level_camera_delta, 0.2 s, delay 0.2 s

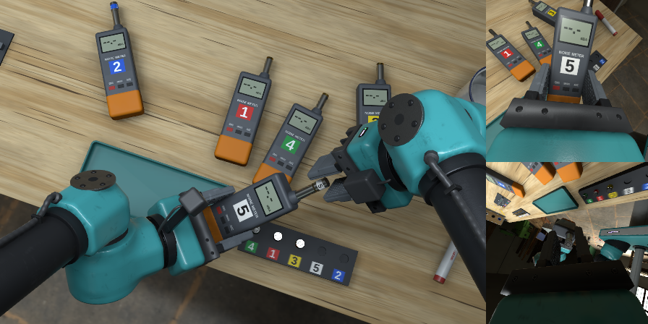R 111 726 133, -63 78 -4, 58 43 -69, 27. L -17 792 91, 81 47 34, 38 1 -93, 55. Camera 920, 0 98 21, 100 0 0

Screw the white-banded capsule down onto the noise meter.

R497498501557452530500 L500500500500500500490
